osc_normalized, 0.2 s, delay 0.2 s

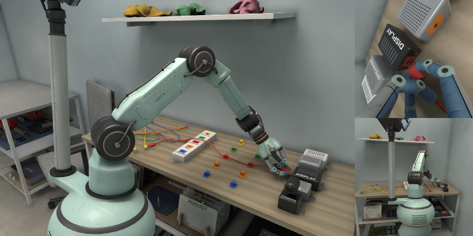R 463 -418 32, 6 -68 -73, -7 73 -68, 23, tips 0 28 102, 15 2 145, -15 -4 143. Base. Camera -478 -604 622, 73 57 -37, 60 -80 -3

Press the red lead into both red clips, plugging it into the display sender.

[-0.002, -0.007, -0.010, -0.063, 0.080, 0.011, 0.88, 0.000, 0.000, 0.000, 0.000, 0.000, 0.000, 0.000, 0.000, 0.000, 0.000, 0.000, 0.000]
